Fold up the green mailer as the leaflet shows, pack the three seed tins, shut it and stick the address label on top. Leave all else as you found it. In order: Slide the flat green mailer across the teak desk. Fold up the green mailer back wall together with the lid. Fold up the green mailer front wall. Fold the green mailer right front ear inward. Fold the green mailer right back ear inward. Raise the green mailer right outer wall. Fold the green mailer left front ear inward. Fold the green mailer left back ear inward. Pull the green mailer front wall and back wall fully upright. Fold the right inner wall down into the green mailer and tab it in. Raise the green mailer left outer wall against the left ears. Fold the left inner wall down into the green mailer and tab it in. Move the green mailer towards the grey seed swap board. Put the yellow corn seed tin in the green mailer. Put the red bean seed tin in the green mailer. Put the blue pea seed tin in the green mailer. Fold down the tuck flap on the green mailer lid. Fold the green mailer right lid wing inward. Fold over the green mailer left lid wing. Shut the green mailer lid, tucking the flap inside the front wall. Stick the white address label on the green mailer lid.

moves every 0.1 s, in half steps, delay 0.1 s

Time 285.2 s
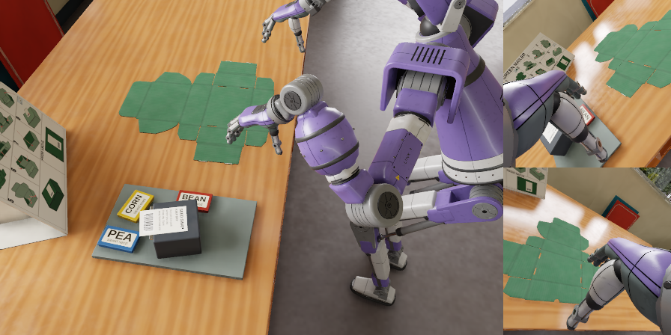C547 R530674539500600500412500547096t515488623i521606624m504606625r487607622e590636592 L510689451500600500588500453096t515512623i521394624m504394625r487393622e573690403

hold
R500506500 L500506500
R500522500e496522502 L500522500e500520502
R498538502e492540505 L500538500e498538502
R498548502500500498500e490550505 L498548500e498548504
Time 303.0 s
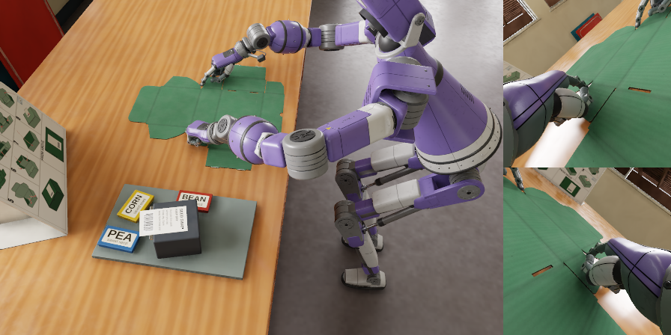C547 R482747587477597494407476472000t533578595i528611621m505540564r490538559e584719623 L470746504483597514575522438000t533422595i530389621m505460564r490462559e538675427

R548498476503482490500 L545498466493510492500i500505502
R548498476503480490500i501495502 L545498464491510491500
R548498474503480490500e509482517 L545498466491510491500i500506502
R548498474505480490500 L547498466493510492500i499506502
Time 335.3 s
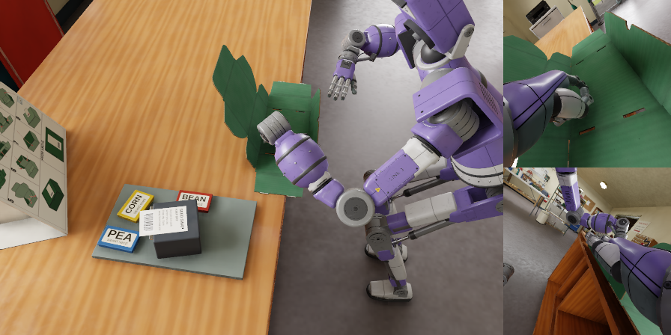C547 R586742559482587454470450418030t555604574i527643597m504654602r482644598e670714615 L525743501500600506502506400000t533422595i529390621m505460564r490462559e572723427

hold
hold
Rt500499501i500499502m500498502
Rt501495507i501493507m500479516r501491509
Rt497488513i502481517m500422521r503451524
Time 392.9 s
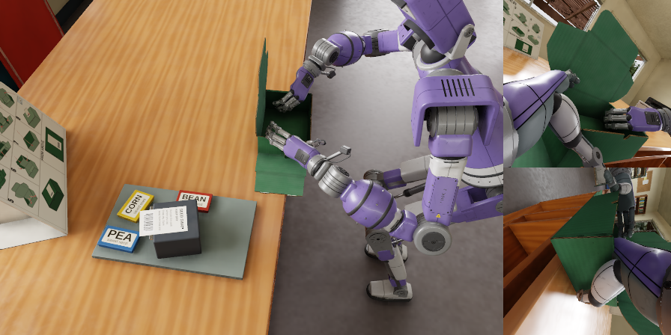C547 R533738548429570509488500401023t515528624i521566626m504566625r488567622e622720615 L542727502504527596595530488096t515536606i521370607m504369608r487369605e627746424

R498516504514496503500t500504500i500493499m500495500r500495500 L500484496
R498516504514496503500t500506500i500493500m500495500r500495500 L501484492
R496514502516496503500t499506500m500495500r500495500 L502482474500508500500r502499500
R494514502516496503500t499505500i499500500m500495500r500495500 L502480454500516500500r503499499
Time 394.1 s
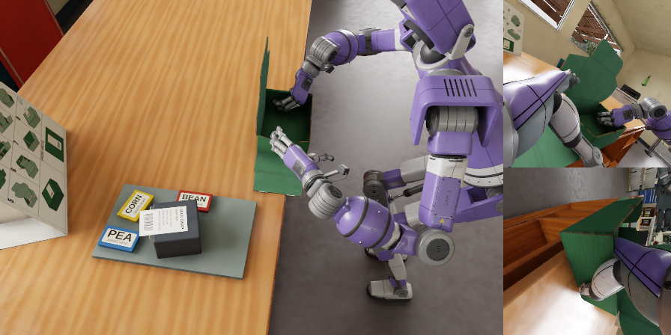C547 R533739549430568520497525403003t516538624i517557625m504554625r487551622e614718613 L545715479528527592589529464096t515536606i521370607m504369608r487369605e620737410

Rt503535481m500490495 L498502500
Rt502536481r501496498 Lt500498502i500503503m500501501
Lt503492508i500506507m500507506r500504503
Lt500484513i500517514m500513511r500509508
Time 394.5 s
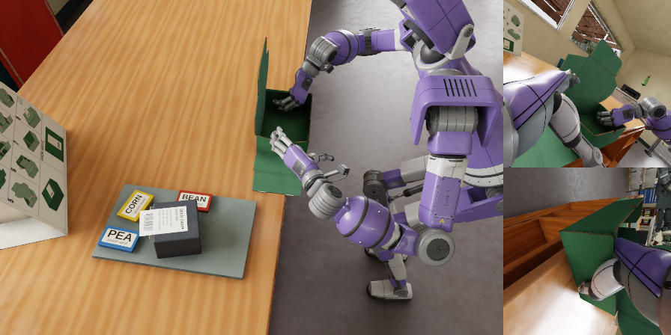C547 R533739549430568520497525403003t517537624i521557626m505554625r488549621e614718613 L545715479528527592589529464096t515536606i521371608m504370608r487369605e620737410

Lt498481513i500519513m500515512r500519514
Lt500485509i500513508m500516511r500515511
Rt501536481 Lt502491504i500509504m500511506r500509506
Lt500496502m500507503r500507504
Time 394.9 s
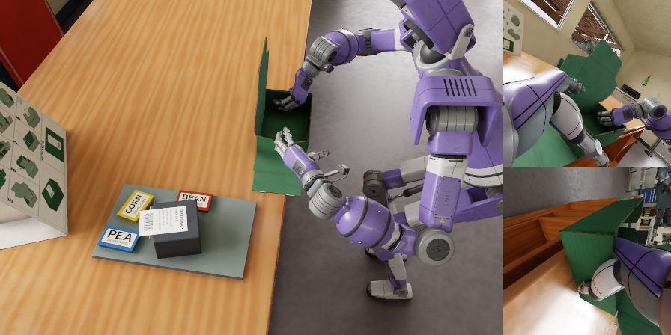C547 R533739549430568520497525403003t517537624i521557626m504554625r488549621e614718613 L545715479528527592589529464096t515515622i521390622m504389624r488387618e620737410

Lm500503501
Lr500504502
hold
Rt500536481
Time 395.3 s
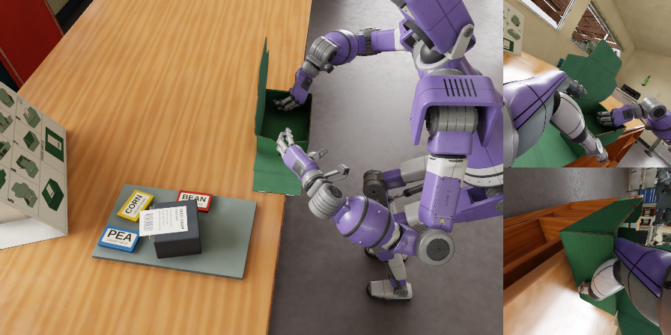C547 R533739549430568520497525403003t517537624i521557626m504554625r488549621e614718613 L545715479528527592589529464096t515512623i521394624m504393625r488393622e620737410

hold
Lt500497501i500502501m500501500r500501500
L499504490499500510500t500489501i500510501m500506500r500506500
L500510476498500524500t500484501i500515501m500512500r500512500
L503514468495500535500t500487500i500512500m500512500r500511500
L503514464495500539500t500490500i500510500m500512500r500511500
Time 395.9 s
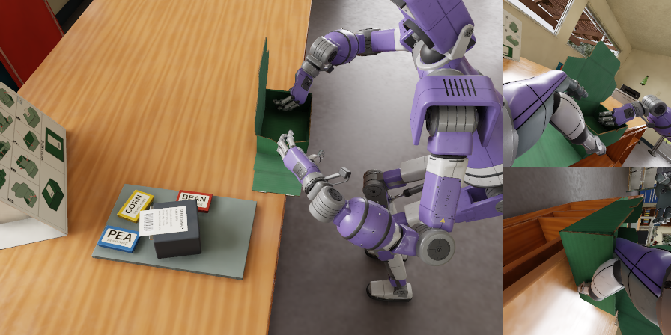C547 R533739549430568520497525403003t517537624i521557626m504554625r488549621e614718613 L545716477526530592586536464084t515501625i521405626m504400625r488400622e621738411

Rt499536481 L503514464495500537500t500495500i500505500m500510500r500510500
L503516464495500535500i500504500m500505500r500504500
L503516464495500535500t500498500i500501500m500499500r500503500
L503514464495500537500t500493500i500503500m500500499r500502500
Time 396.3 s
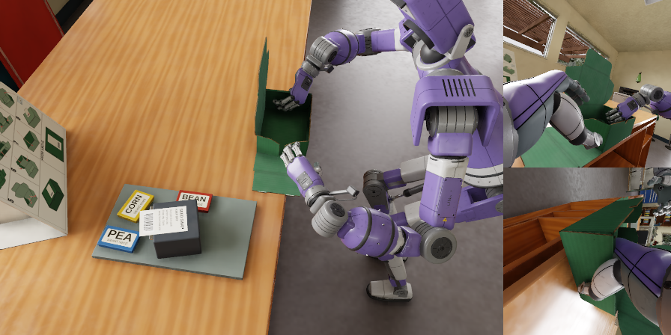C547 R533739549430568520497525403003t517537624i521557626m504554625r488549621e614718613 L545721467514540591571560463063t515492624i521414625m504413625r488412622e623741415

L503514466493500537500t500499500i501500500m500502500
L501516464493500537500t500502500
L501516464495502535500i500499500
L503518464495502537500
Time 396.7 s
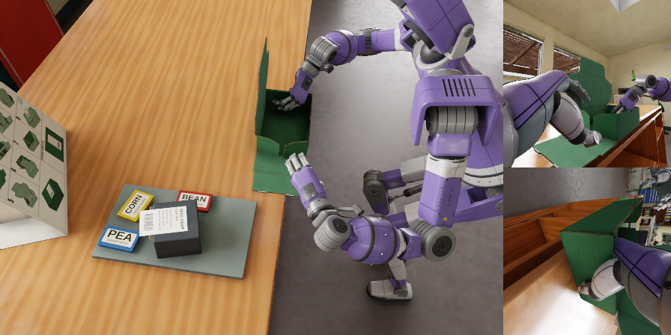C547 R533739549430568520497525403003t517537624i521557626m504554625r488549621e614718613 L545724459501546589551576460061t515491624i521415625m504414625r488414622e623743418

L503520464495500537500
Rt498535481 L501522462495500537500
L499526462493500537500
L497534460493500535500
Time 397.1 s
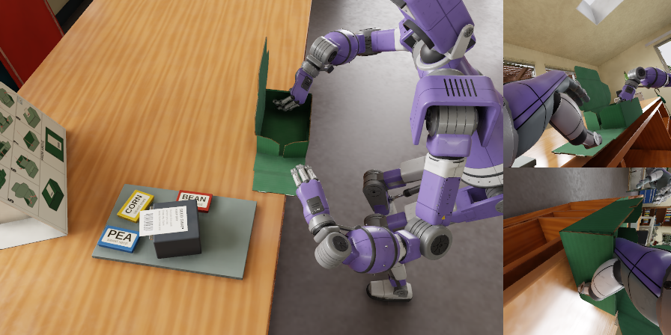C547 R533739549430568520497525403003t517537624i521557626m504554625r488549621e614718613 L546728451490547588531585458062t515492624i521415625m504414625r488414622e622744419

L489554463494500529500
L477578468497500518500
L478594480499500508500
L483600493
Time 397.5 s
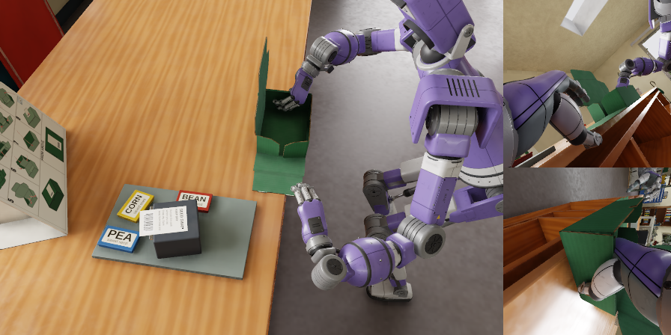C547 R533739549430568520497525403003t517537624i521557626m504554625r488549621e614718613 L542742443479546586512589456062t515492624i521415625m504414625r488414622e616744421

L492576503
L496536502
hold
hold
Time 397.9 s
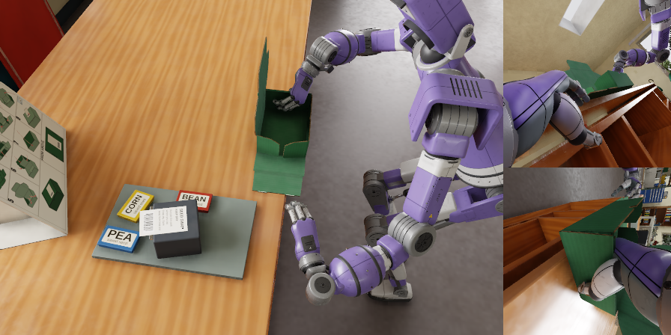C547 R533739549430568520497525403003t517537624i521557626m504554625r488549621e614718613 L541755443479546586511589455062t515492624i521415625m504414625r488414622e613744422

L500500504
Rt497535481 L502500524
L505500544
L506496546498500500500
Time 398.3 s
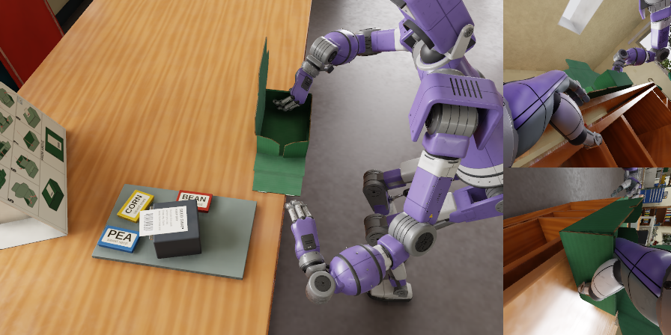C547 R533739549430568520497525403003t516537624i521557626m504554625r488549621e614718613 L541755446479547586512588455062t515492624i521415625m504414625r488414622e615746424

L505490538496500500500
L504482530494500498500
Rt497538481i499479490m500494497r500498499 L502474524490502497500m501496501
Rt504539480m500493496r500497499 L502470522486502495500i501496500m501494501
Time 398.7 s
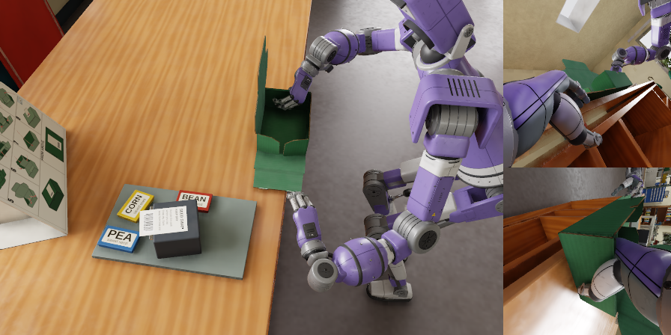C547 R533739551430568521496526403003t516535625i521554625m504552624r488548621e615717614 L542752451478548585512588454058t515492624i520418625m503419624r488414622e618747426

L502468522482504495500i501495500m501493502
L500460520475504494500
Rr500499499 L498454520471502492500i501497500
L494452523469502492500i500501500m501499501
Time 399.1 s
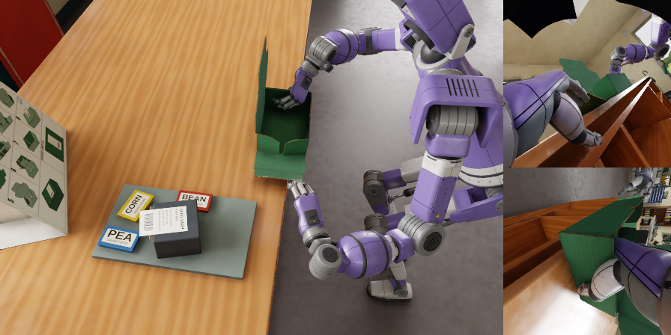C547 R533739551429568520497525403003t517535625i519554625m503551624r488547621e615717614 L543744453480557580514582445063t515492624i521414625m504413625r488414622e620745423

L490448523471502492500
Rr501497499 L488446523473500494500
L488448525473500494500m500500499
L490452527480504496500
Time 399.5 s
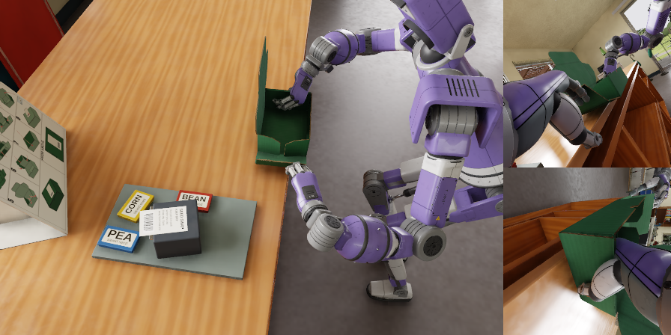C547 R533739550430568520497525403003t517536624i519555625m503552624r488548621e615718613 L541732458484575564518566427063t515492624i521414625m505413626r488414622e615740414

L490456531486508497500
L491462537492512499500
Rt502538481i501478489r500499499 L489468541496514498500
L486472545500514500500m499499500
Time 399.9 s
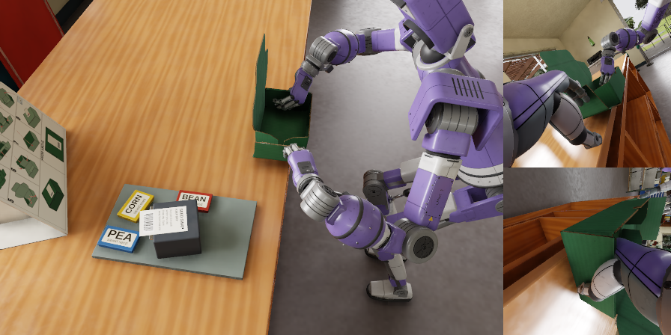C547 R533739550430568520497525403003t517536624i519555625m503552624r488547621e615717613 L539723465490582557514558420061t515492624i521417625m505414625r488414622e605735412

L484476547500514500500i500497500
Rt502537481m501492496r501497499 L482488550500514500500i500495500m500501500
L482498550500514500500i500494500m500501500
L482502552502516500500
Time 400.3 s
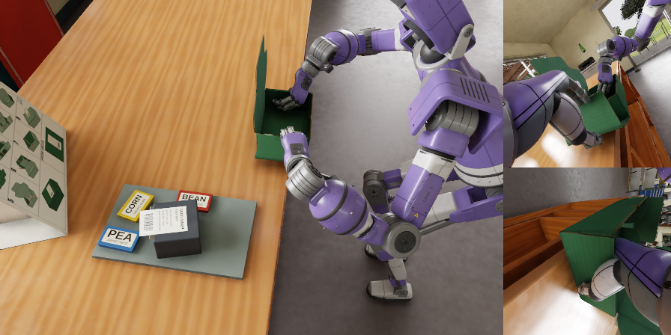C547 R533739550430568520497525403003t517536624i519555625m503552624r488548621e615718613 L536719475497582557505557418061t515492624i521417625m504414625r488414622e594733416

L482506554502516500500
L484512551500516500500i500501500
L486516551500516502500t500498500i500502500
L490520551500514502500t499497500
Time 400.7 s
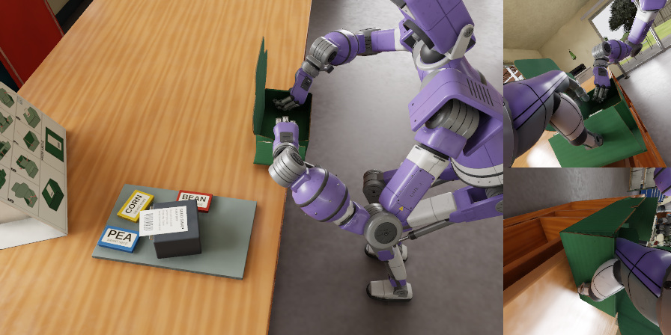C547 R533739550430568521497526403003t517536624i519555625m503552624r488548621e614718613 L533720485503582557496557418065t516494624i521413625m504414625r488414622e587732421

L494522547500512500500
L498514528502508500500t498496500
L501508512
L500502502t499496500
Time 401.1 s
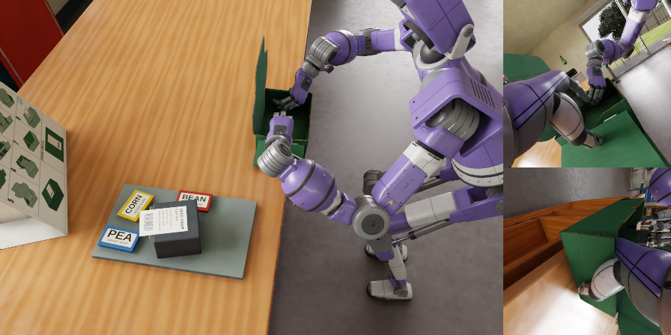C547 R533739550430568521496526404003t517536624i519555625m503552624r488547621e614718613 L532724494508582557489557419063t515493624i521414625m504414625r488414622e583733427

Lt499497500
hold
L498502504496500500500t500495500i500504500m500504500r500504500
L499506514486498501500t500495500i500505500m500505500r500505500
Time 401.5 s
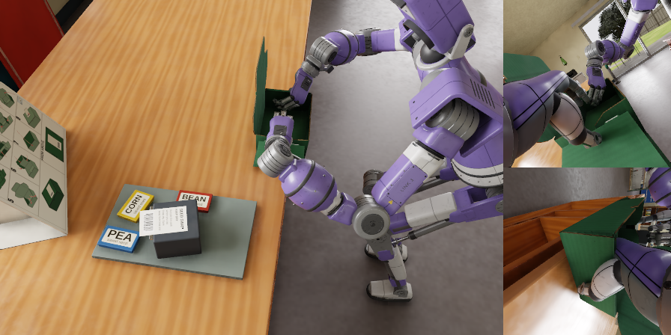C547 R533739550430568521497526403003t517536624i519555625m503552624r488548621e614718613 L532724494508582557488558419061t515490624i521414625m504414625r488414622e583733427

L500510522478498504500t500495500i500505500m500505500r500505500
L502512524476500504500t500496500i500505500m500505500r500505500
L501516518476500502500t500496500i500505500m500505500r500505500
L501518510476500502500t500496500i500505500m500505500r500505500
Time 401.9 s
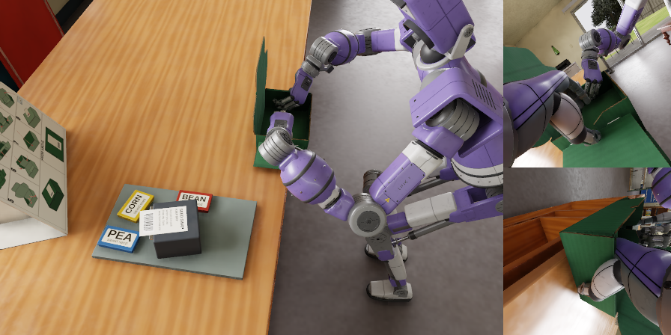C547 R533739550430568521497526403003t517536624i519555625m503552624r488548621e614718613 L532726498506590543488543411050t515486624i521421625m504421625r488421622e579730428

L500522506476500504500t500496500i500505500m500505500r500505500
L500522504476500504500t500496500i500505500m500505500r500505500
L500520502476500504500t500495500i500505500m500505500r500505500
Rt501537481r500498499 L498516500476500504500t500495500i500505500m500505500r500505500
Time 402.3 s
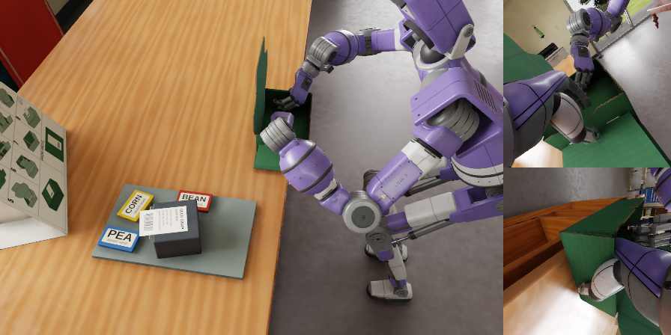C547 R533739550430568521497526403003t517536624i519555625m503552624r488548621e614718613 L533730499504596527487528405041t515483624i521427625m504427625r488427622e577728428

L498514500478498502500t500496500i500505500m500505500r500505500
L500514500478500502500t500496500i500505500m500505500r500506500
L500514498476500504500t500496500i500505500m500505500r500506500
L500512498476500504500t500496500i500505500m500505500r500506500
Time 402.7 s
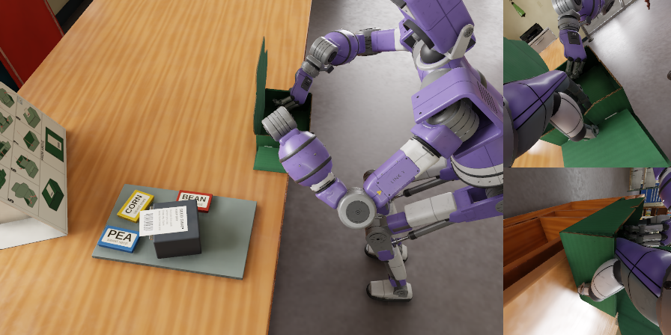C547 R533739550430568521497526403003t517536624i519555625m503552624r488548621e614718613 L532734498501600507487507401027t515476624i521434625m504434625r488435622e572724429

L498512500476500504500t500496500i500505500m500505500r500506500
L500514502476500502500t500497500i500506500m500505500r500506500
L500514502480500502500t500497501i500506500m500505500r500506500
L500512502t500497501i500506500m500505500r500506500
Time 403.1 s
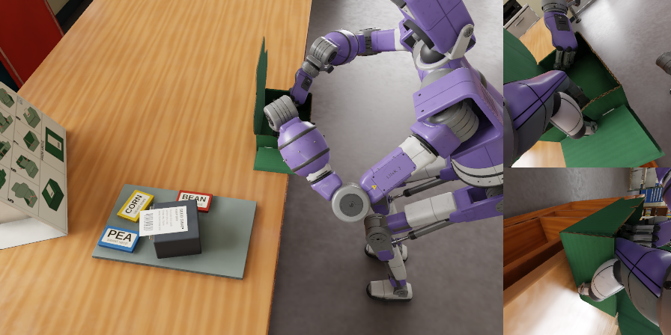C547 R533739550430568521497526403003t517536624i519555625m503552624r488548621e614718613 L532736497499599489487489401014t515471624i521441626m504441625r488442622e569721432

L500510500t500496501i500506500m500505500r500506500
L498510496506500500500t500494500i500501500m500500499r500501499
L498510494510500499500t500492499i500500499
L497512492510500497500t500490499m500500499
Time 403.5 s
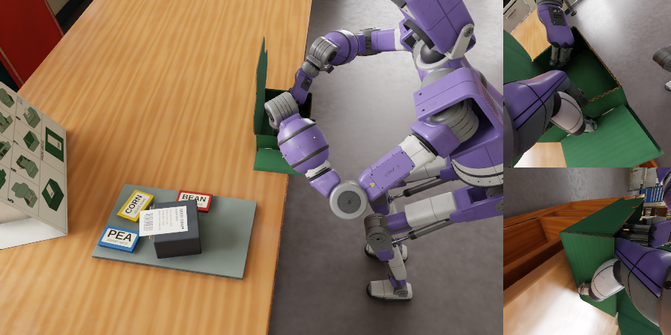C547 R533739550430568521497526403003t517536624i519555625m503552624r488548621e614718613 L532737497498599489487489402011t515469625i521443627m504442626r487445622e569721431

L497512492512500497500t500490499m500501500
L497512492512500499500t500490499m500501500r500502499
L499514490512500499500t500490497i500506498m500503498
L497514490512498497500t502477491i499514495m500508496r501505498
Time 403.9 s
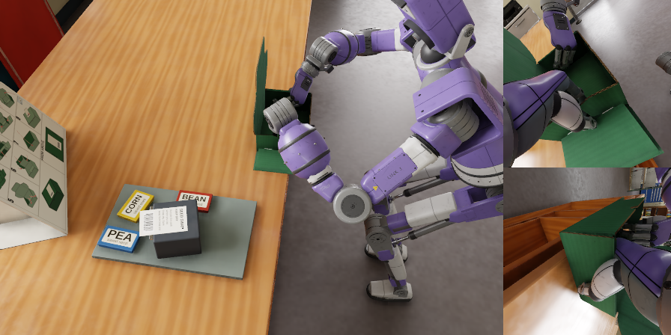C547 R533739550430568521497526403003t517536624i519555625m503552624r488548621e614718613 L532737496499600495486495401011t515466626i521440626m504439627r487442623e571722430

L497516490512498497500t504465483i498522491m501512494r501507497
L497516492512500497500t505459478i498526488m501514493r501508497
Rt500536482m502491495 L497518492512500499500t505465481
L497510490512498499500t505474485i500525488m500508497
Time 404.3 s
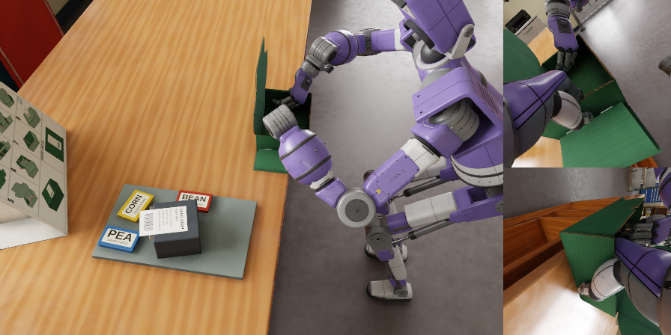C547 R533739550430568521497526403003t517536624i519555625m503552624r488548621e614718613 L532738496501600504486504401000t514452621i520441626m504445623r488446621e574725427

L497508488510498499500i499526488m500506499
hold
hold
hold
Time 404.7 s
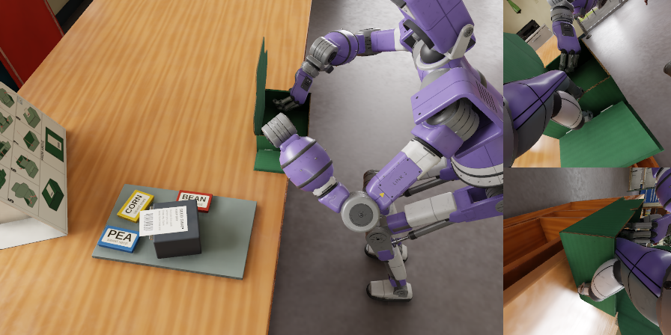C547 R533739549430568521497526403003t517536624i519555625m505552624r488548621e614718613 L532738495500600510487510401000t516452621i523441626m504446624r488446621e576726426

L500500500500500500500i496527487m501504498
hold
hold
hold
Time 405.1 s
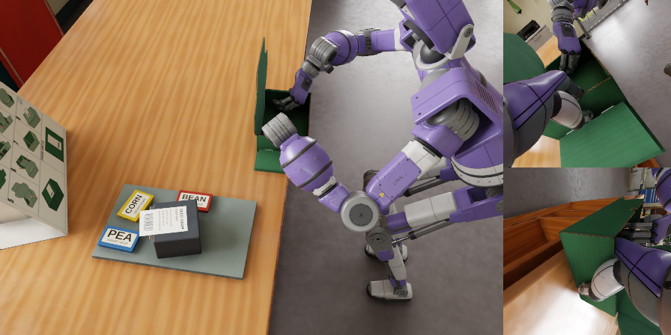C547 R533739549429568520497526403003t517536624i519555625m505552624r488548621e614718613 L532738495501600510487510401000t516452621i523442626m505447624r488447621e576726427

L500500500
hold
Lm500506497r500501500
hold
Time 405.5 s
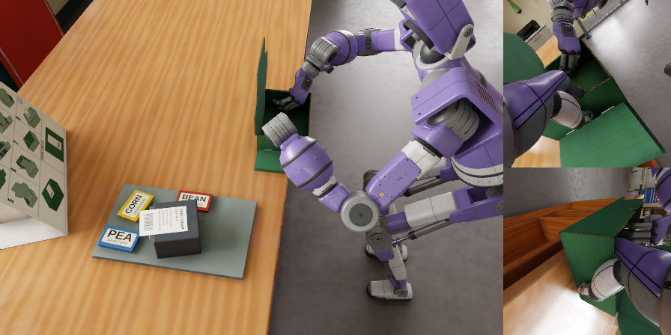C547 R533739549429568520497526403003t517536624i519555625m505552624r488548621e614718613 L532738496501600510487510401000t516452621i522441626m504448623r488448621e576726427

Lt503479488i497522490m500504497
Lt501492496i498509497m500501499r500500499
Lt500501500i501500500m500499500
Lt500501500i501499500m500498500r500499500
Ri500477489r501497498 Lt500501500i501498500m500498500r500498500
Lt500502500i500498499m500498500r500497500
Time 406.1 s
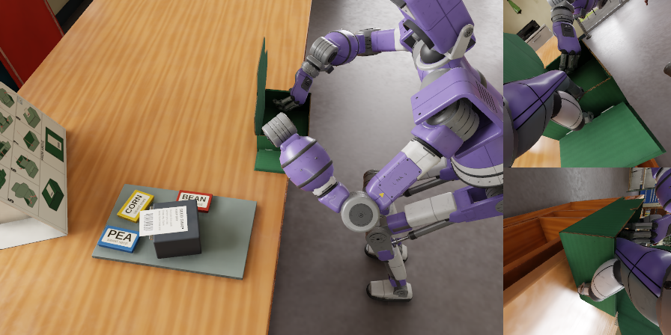C547 R533739549429568520497526403003t517536624i520555625m505552624r488548621e614718613 L532738496501600510487510401000t516453621i523439627m504445624r488446621e575726427

Lt500507500i500496499m500495500r500494500
Ri498478489r501495497 Lt499518502i499492499m500490501r500490501
Lt499523503i499495499r500490501
Lt499524504i499499500
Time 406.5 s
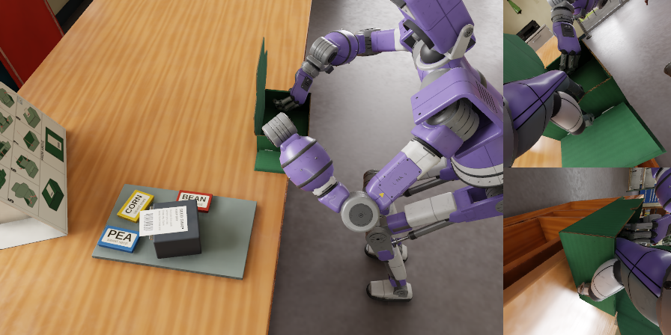C547 R533739549429568520497525403003t517536624i521555626m505552624r488548621e614718613 L532738496500600510487510401011t516461621i522433625m504437624r488438621e575726427

Lt499518502
Li499501500
Lt499507501
Lt500503501m500499500
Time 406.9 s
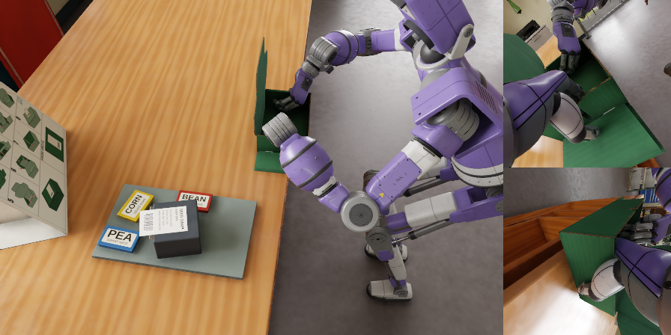C547 R533739549429568520497525403003t517536624i521555625m505552624r488548620e614718613 L532738495500600510487509401032t515481624i521433625m504434625r488433621e575726427

L498502500t500500501
L496502498497500508500t500498501
L494502494493500519500t500497500
L492500497494500525500t499496500
L492496503496500526500t499496500
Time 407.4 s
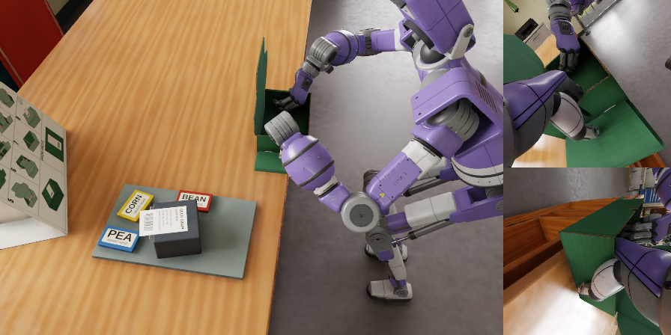C547 R533739549429568520497525403003t517536624i521555625m505552624r488548620e614718613 L531738495494600507486506401030t515479625i521433625m504433625r488433621e576725425

L492494505498500526500t499496500
L494494502498500528500t500496499
L494496502500500530500
L492498503503500532500
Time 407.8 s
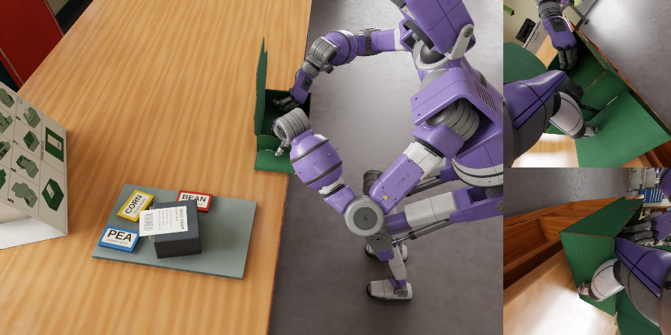C547 R533739549429568520497525403003t517536624i521555625m505552624r488548620e614718613 L529737495473596505486501401025t515474625i521433625m504433625r488433621e578726423

Rt500536482i498477488 L492500501505500534500
L494500500505500534500
L494500500505500534500
L492502501505500534500
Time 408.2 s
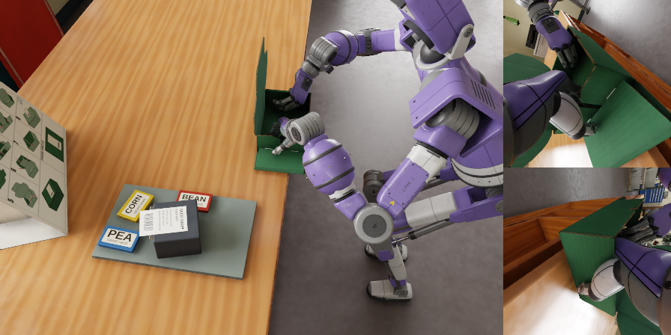C547 R533739549429568520497525403003t517536624i521555625m505552624r488548620e614718613 L526736495450586507486500401024t515473624i521433625m504433625r488433621e584729419

L492502503505500534500
L492502503505500534500t501500500
L496506500504500522500t501500501
L498512500
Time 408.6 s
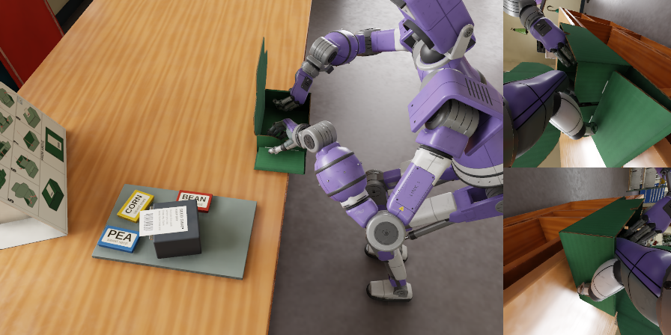C547 R533739549429568520497525403003t517536624i521555625m505552624r488548620e614718613 L524735496428569511486500401024t515473624i521433625m504433625r488433621e594732415

L498514500
L500514500
L500514500
L498514500
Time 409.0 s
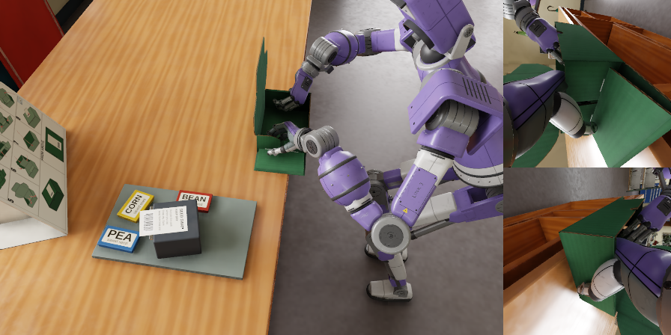C547 R533739549429568520497525403003t517536624i521555625m505552624r488548620e614718613 L524737496427568511486501401023t514472625i521433625m504433625r488433621e595733415

L498514500
L498516500t503501500
L498516500
Lt504501500
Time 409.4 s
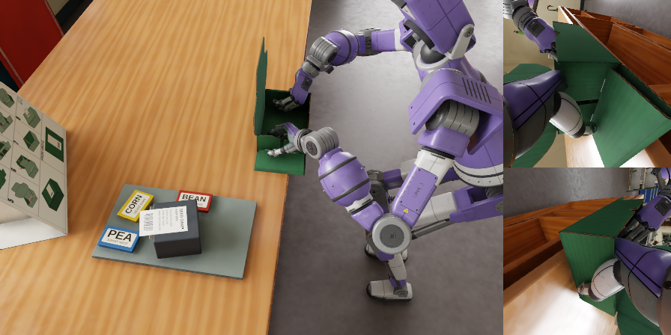C547 R533739549429568520497525403003t517536624i521555625m505552624r488548620e614718613 L524738496428568511486501401023t513472624i521433625m504433625r488433621e595733415

hold
hold
Rt501536482i498476488m499490494r501496498 Lt505501500
hold
hold
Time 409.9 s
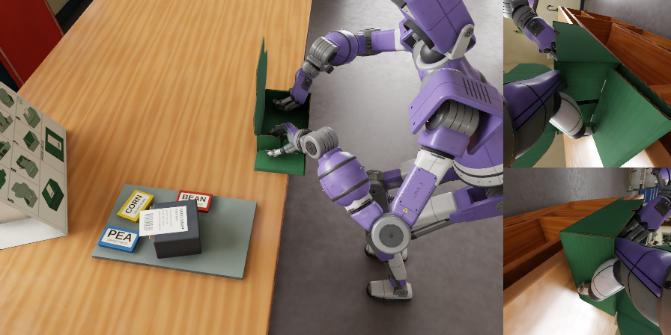C547 R533739549429568520497525403003t517536624i521555625m504552624r488548620e614718613 L524739496428569511486501401024t513472624i521433625m504433625r488433621e595733415

Rm502492495 Lt506501500
Lt506501501
hold
Lt506501501
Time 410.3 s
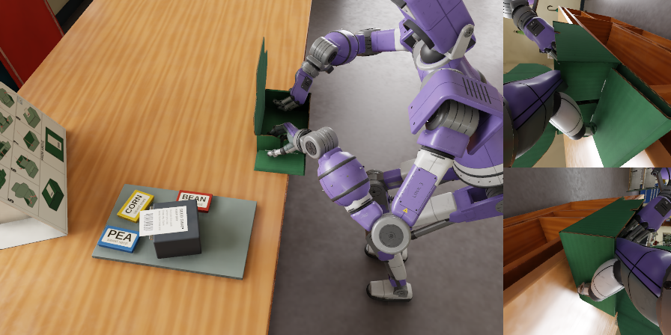C547 R533739549429568520497526403003t517536624i520555625m505552624r488548620e614718613 L524739496428569511486501401024t514473624i521433625m504433625r488433621e595733415

Lt507501500
hold
Lt505500500i500501500m500501500r500501500
L500514498t502496500m500500501
Lt502489498i500505499m500502500
Lt502482495i500509498m500504499
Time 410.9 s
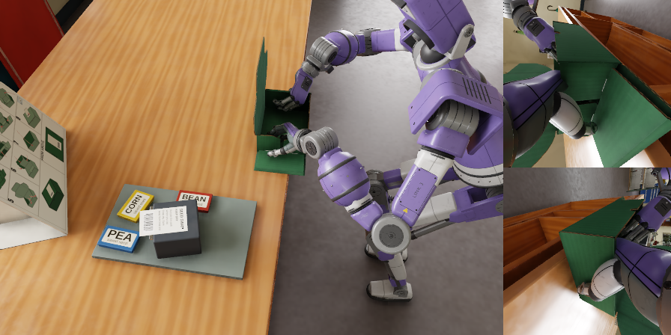C547 R533739549429568520497526403003t517536624i520555625m505552624r488548620e614718613 L524739496428569511486501401021t514471624i521435625m504434625r488434621e595733415

Lt501501500i500499500m500501500
L498516500t501508502i500496501
Lt501513503i500495501
L500516498t503510502m500499500
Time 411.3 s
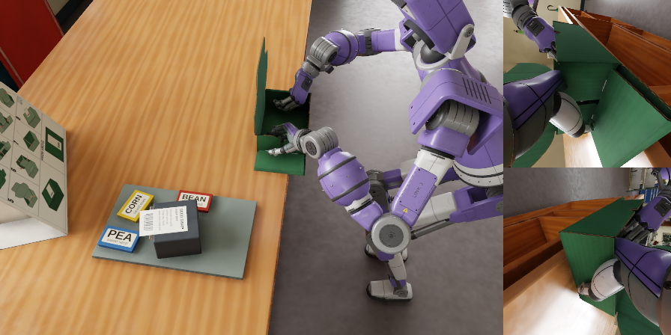C547 R533739549429568520497526403003t517536624i520555625m505552624r488548620e614718613 L524739496428569511486501401017t513468623i521435625m504435625r488434621e595733415

Lt504508502
L498518498
Li500501500
L500518498t505503501
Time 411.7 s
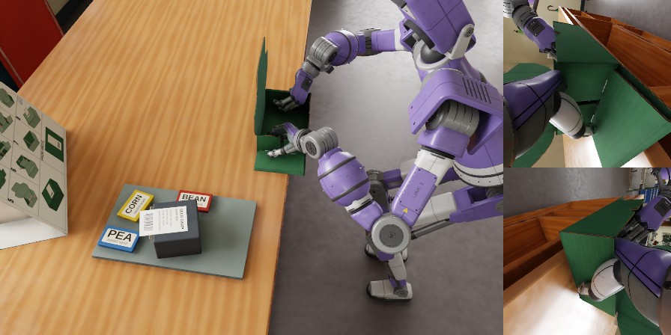C547 R533739549429568520497526403003t517536624i520555625m505552624r488548620e614718613 L524739496429569511486501401024t513474625i521434625m504435625r488434621e595733415

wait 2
Lt504498500i500501500m500501500r500501500
Lt503493499i500504500m500505500r500505500
Lt502492499
Li500504500m500505500r500505500
